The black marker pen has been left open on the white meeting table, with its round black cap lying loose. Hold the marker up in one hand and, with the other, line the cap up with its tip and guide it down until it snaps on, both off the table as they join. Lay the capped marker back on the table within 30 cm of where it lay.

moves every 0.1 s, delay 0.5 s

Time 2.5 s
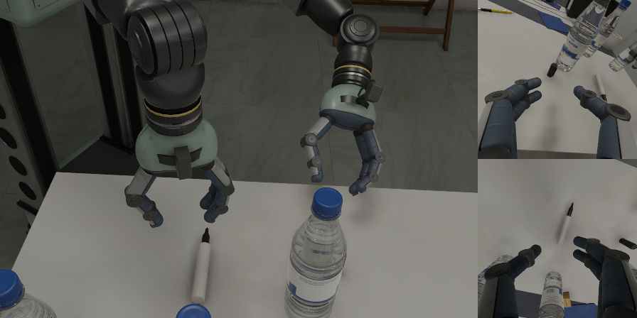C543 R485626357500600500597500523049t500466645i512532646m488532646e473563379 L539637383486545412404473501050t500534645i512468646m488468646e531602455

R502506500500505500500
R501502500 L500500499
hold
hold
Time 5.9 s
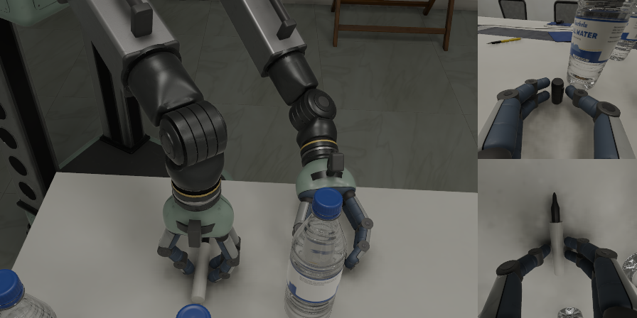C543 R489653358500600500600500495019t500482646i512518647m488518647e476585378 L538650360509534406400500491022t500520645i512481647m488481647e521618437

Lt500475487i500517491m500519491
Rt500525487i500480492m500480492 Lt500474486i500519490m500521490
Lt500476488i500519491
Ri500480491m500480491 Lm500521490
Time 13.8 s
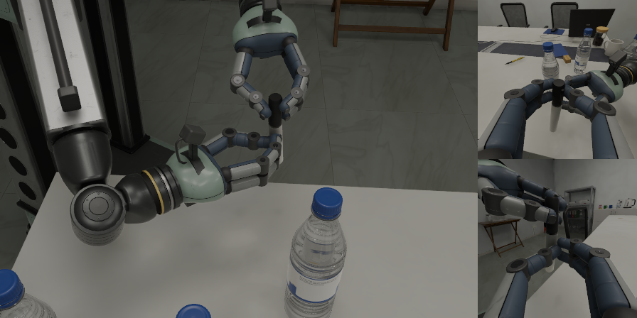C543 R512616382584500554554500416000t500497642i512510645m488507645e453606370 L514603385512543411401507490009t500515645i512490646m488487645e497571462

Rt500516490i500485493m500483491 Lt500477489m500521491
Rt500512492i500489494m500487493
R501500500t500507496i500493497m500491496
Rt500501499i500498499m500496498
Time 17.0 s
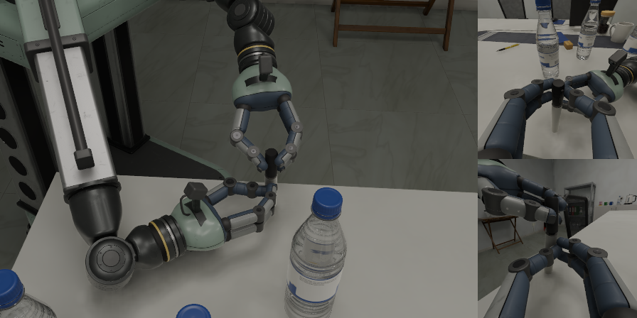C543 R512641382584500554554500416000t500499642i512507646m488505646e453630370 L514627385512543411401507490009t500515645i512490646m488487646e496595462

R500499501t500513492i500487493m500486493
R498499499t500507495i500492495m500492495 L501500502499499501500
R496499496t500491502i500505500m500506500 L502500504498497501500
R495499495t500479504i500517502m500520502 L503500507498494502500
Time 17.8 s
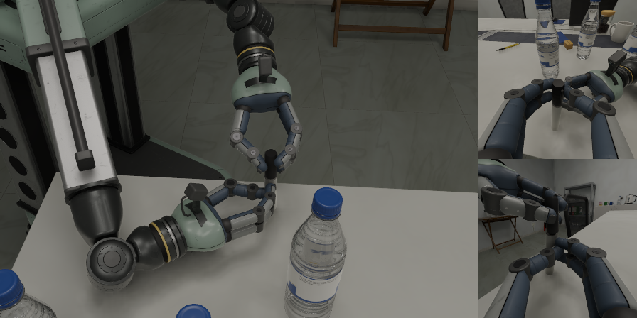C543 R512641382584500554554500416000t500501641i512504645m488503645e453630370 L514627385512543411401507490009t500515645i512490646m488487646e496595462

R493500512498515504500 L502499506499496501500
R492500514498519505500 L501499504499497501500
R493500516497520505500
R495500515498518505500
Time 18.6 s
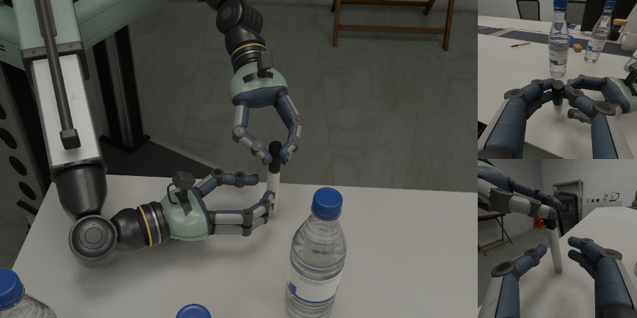C543 R508641384593505537537500407032t500475646i512524647m488524647e444626385 L515627389523540411403502476009t500515645i512490645m488487646e492597466

hold
R508500500
R514501499
R519501500
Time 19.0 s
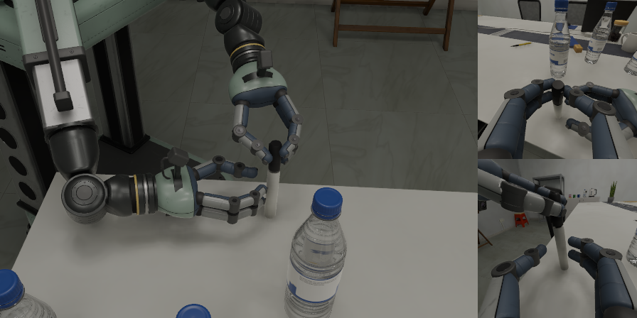C543 R507641388597510521521500402032t500475646i512524647m488524647e440623396 L515627389523539411403502476009t500515645i512490645m488487646e492597466

R517502501
R511501502
hold
hold
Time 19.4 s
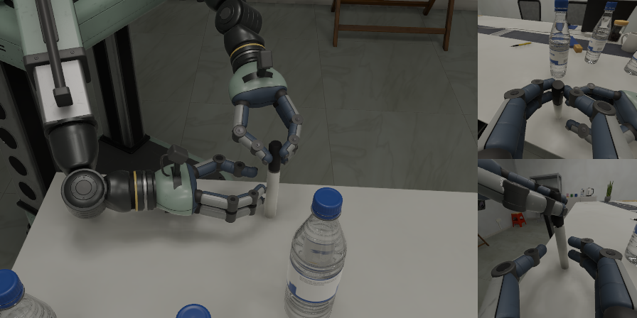C543 R507642388597510520520500402032t500475646i512524647m488524647e441623396 L515627389523539411403502476009t500515645i512490645m488487646e492597466

hold
R501499500t500505500i500495500m500495500
hold
Rt500505500i500495500m500495500 Lt500477488i500516493
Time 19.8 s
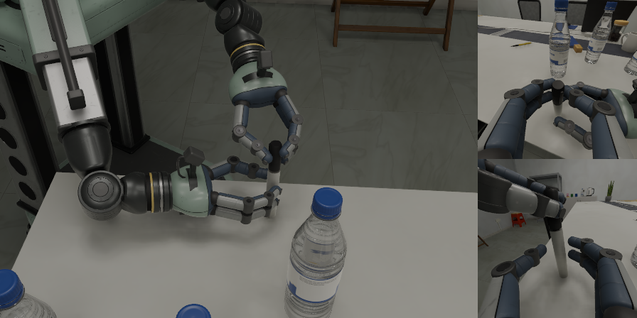C543 R513642388597510520520500402032t500475646i512524647m488524647e446624396 L515627389523539411403502476009t500515645i512490645m488487646e492597466

Rt500505500i500495500m500495500
Rt500505500i500495500m500495500
Rt500505500i500495500m500495500
Rt500505500i500495500m500495500
Rt500501500i500495500m500499500
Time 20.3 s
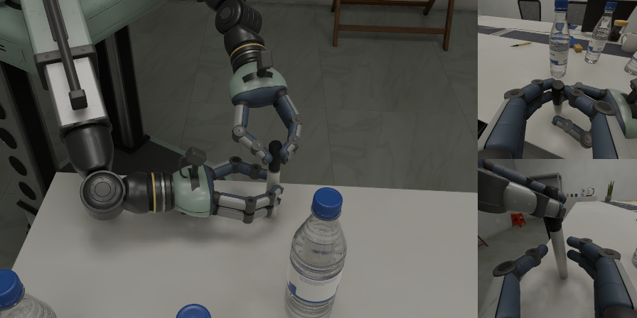C543 R513642388597510520520500402025t500479646i512520647m488521647e446624396 L515627389523539411403502476009t500515645i512490645m488487646e492597466

Rt500504498i500497499m500497499
Rt500509496i500494497m500493497
Rt500514494i500491496m500490496
Rt500514494m500490496
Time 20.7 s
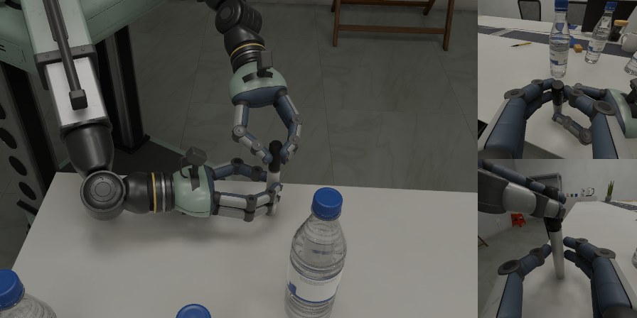C543 R513642388597510520520500402016t500483646i512516647m488517647e446624396 L515627389523539411403502476009t500514644i512490646m488487646e492597466

Ri500491496
hold
hold
R500494500 L501495500t500488495i500508497m500511496
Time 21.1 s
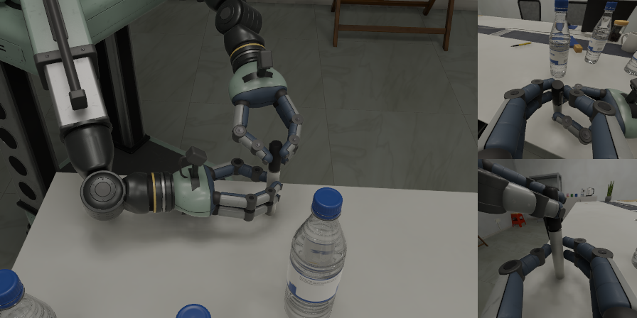C543 R513642388597510520520500402014t500484646i512515647m488516647e446624396 L515627389523539411403502476009t500514644i512490646m488487646e492597466

R500490500 L501492500t500499500i500501500m500501500
R500489501 L501491501t500502500i500498500m500498500
Lt500504500i500496500m500496500
R501496499 L499496507499498499500t500510500i500487500m500489500
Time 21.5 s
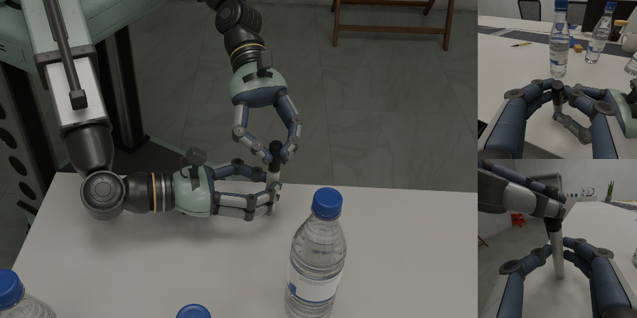C543 R513642388597510520520500402013t500485645i512514646m488515646e446624396 L515627389523539411403502476009t500514644i512490646m488487646e492597466

R501497495501500500500 L498496513498496498500t500514500i500483500m500487500
R503493490503500501500 L499495519494493496500t500509500i500488500m500490500
R504489485506500501500 L500493522491491495500t500504500
R506484483510501502500 L502492521487490494500
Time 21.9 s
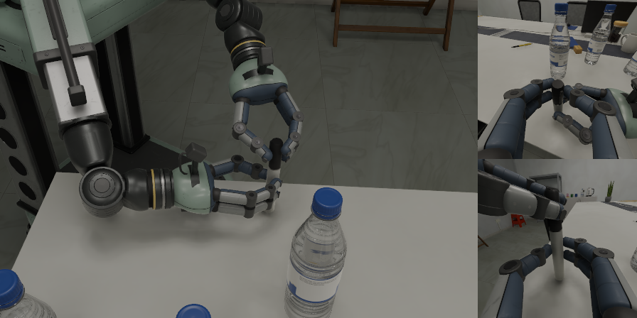C543 R513640388597510520520500402013t500485645i512515646m488515646e446622396 L516625389523539411403502476012t500516645i512488647m488486647e492595466

R506482483515501502500 L504491520486490493500
R505479486517501502500 L505491517485491493500
R505477489519500502500 L506490514484493493500
R505474492519500503500 L505490511484495493500
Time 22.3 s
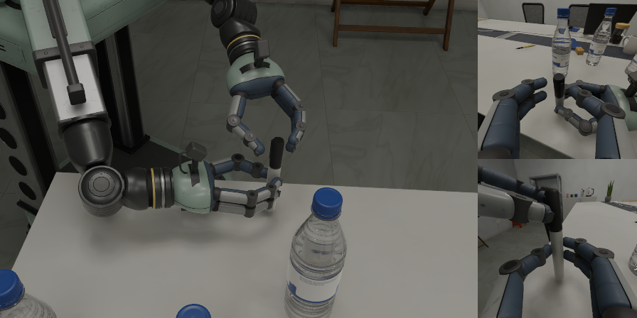C543 R514639386597510520520501402013t500485645i512514646m488515646e446621395 L515624393527537411404503472037t500528645i512474646m488475647e490595470

R505473494519501503500 L505489508483496493500
R504471496518501503500 L504488505482498493500
R503469499518501502500 L503488502482500494500
R503467501518500502500 L502488500482502494500
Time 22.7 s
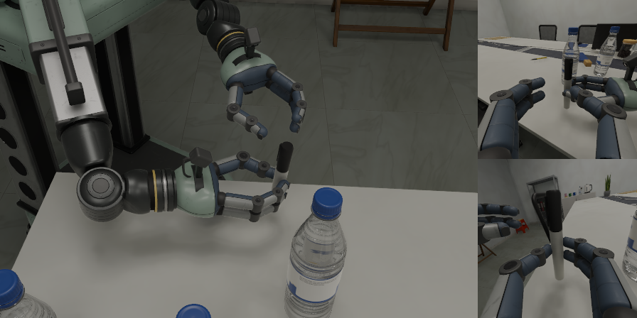C543 R516633381597510521519516403013t500485645i512514646m488515646e448617389 L517621400540520410408505460038t500528645i512473646m488473647e484600477

R503466504517500502500 L501488497482503494500
R503466505517500502500 L501488495482504494500
R502465507516501502500 L500488492482505495500
R502466508515501502500 L500488491482506495500
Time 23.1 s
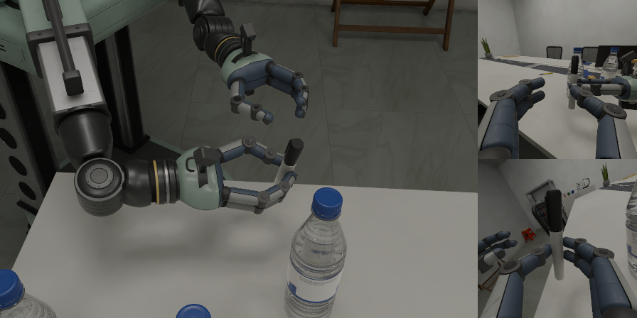C543 R517624378597508522518538409013t500485645i512515646m488515646e449611386 L518617403545499411411504455038t500528645i512473646m488473647e483607479

R502465509514501502500 L500488490482507495500
R502468509513500502500 L500488489483508495500
R501471509511500501500 L500488487483509495500
R501476508509500501500 L501488486484510495500
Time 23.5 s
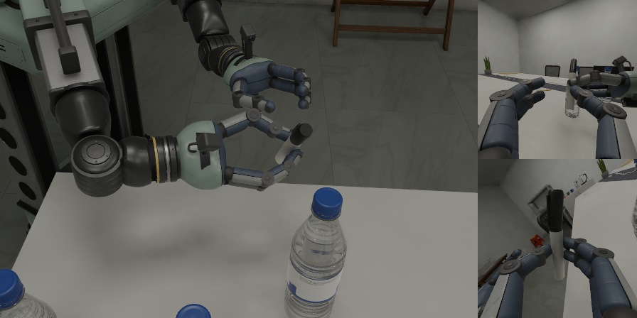C543 R518613379597506524516556419013t500485645i512515646m488515646e450602387 L519612402542477412410501457038t500528645i512473646m488473647e485615476

R500482507507500501500 L501488486484510494500
R501488504 L503488487486509495500
R501493502502500500500 L503489488488508495500
R501496501 L502493492492505497500
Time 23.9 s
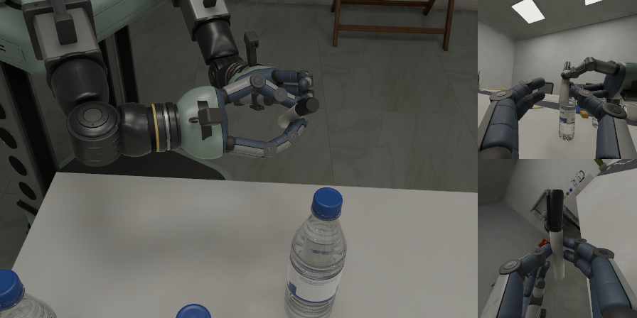C543 R518602382597505524514570430013t500485645i512515646m488515646e450594390 L518608399533456416407498464038t500528645i512473646m488473647e490622470

R500498501
hold
hold
hold
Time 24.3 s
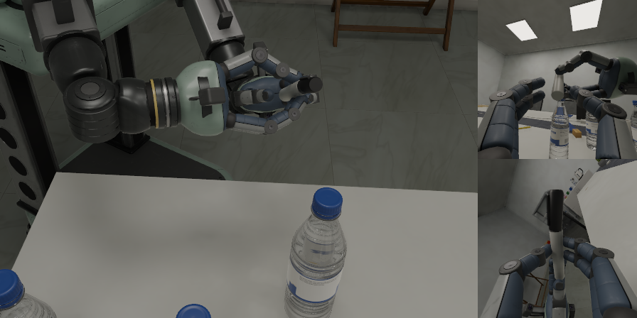C543 R519595384597504524512577437013t500485645i512515646m488515646e450588392 L518603393519438424403499476038t500528645i512473646m488473647e498629459

L501496497
L502492493t500495499i500504499m500505499
L503486487t500497500i500502500m500503500
L504482483t500492499i500506499m500506499
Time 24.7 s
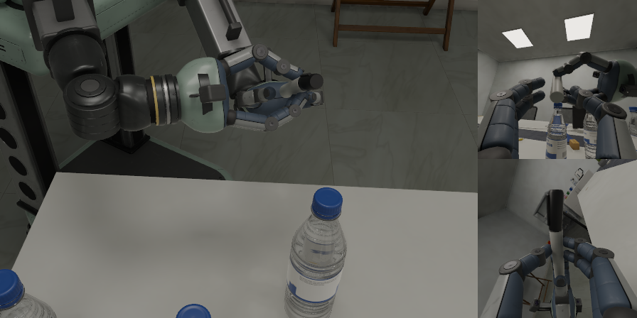C543 R519594384597503524513577437013t500485645i512515646m488515646e450588392 L518601392515434427402500480038t500528645i512473646m488473647e500630457

L504480481t500501501i500499501m500499501
L504481482t500494499i500505499m500505499
L503483484t500503501i500499501m500498501
L503487487
L502489490
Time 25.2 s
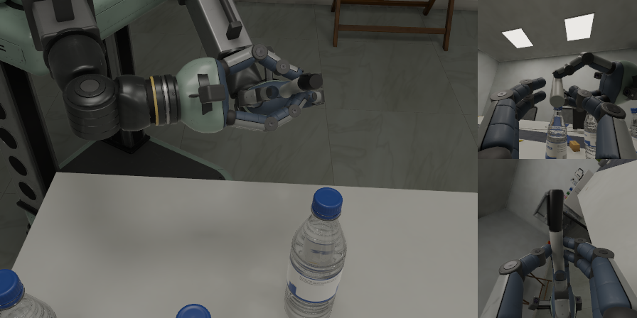C543 R519594384597503524513577437013t500485645i512515646m488515646e449588392 L519599389516434427402500480033t500525645i512475646m488476646e501627453

L502493493
L501495496i500499500
hold
hold
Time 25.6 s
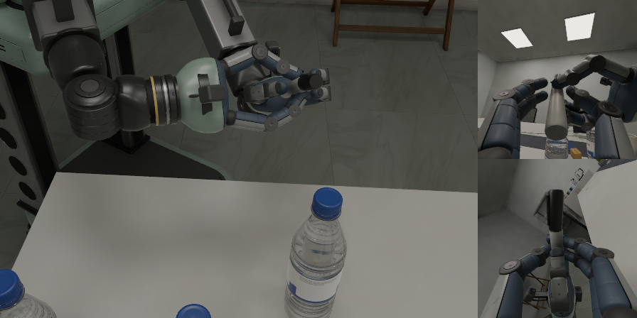C543 R519594384597503524513577437013t500485645i512515646m488515646e449588392 L520593383516434427402499480027t500522645i512478646m488478646e501623449

hold
Lt500495500i500505500m500506500
hold
Lt500495500i500505500
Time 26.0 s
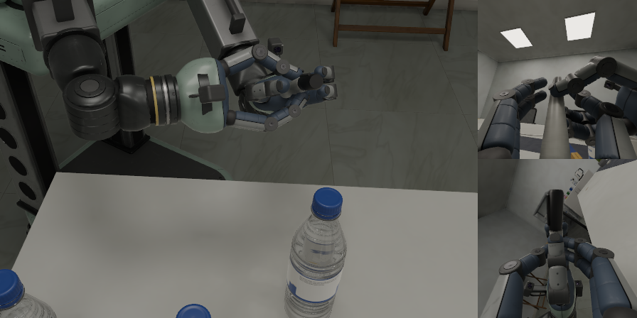C543 R519594384597503524513577437013t500485645i512515646m488515646e449588392 L521591380516434427402499480033t500525645i512476647m488476647e502621446

Lt500495500i500506500m500506500
Lt500495500i500505500m500506500
Lt500495500i500505500m500506500
Lt500495500i500506500m500506500
Lt500495500i500506500m500506500
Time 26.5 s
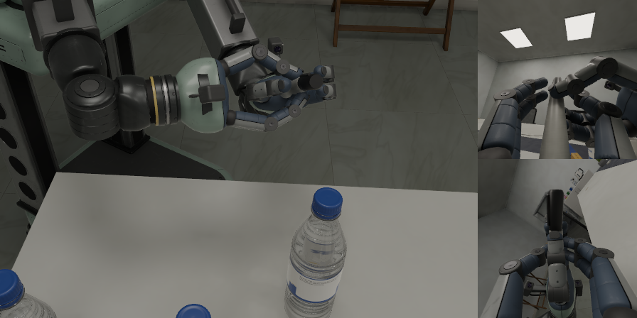C543 R519594384597503524513577437013t500485645i512515646m488515646e449588392 L521590380516434427402500480025t500521645i512479647m488480647e502621446

Lt500500499i500506500m500501500
Lt500498499i500501499m500502499
Lt500495498i500503499m500505498
Lt500491497i500504498m500507497
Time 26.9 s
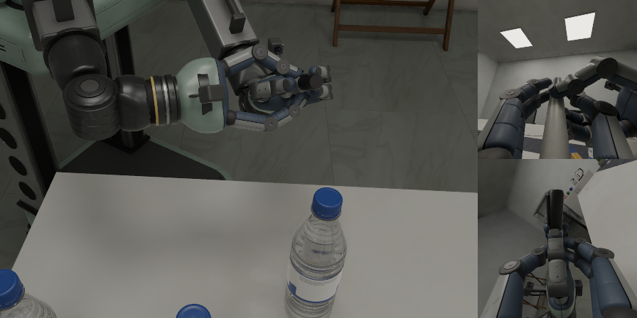C543 R519594384597503524513577437013t500485645i512515646m488515646e449588392 L521590380516434427402500480014t500516646i512485647m488486647e502621446

Lt500489496i500506497m500508497
hold
Lm500508497
Li500505498
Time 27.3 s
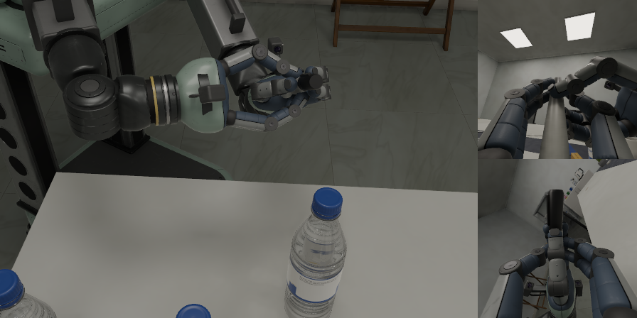C543 R519594384597503524513577437013t500485645i512515646m488515646e449588392 L521590380516434427402499480011t500516646i512489647m488487647e502621446

hold
hold
Rt500506498i500495498m500495498
Rt500499500i500499500m500499500
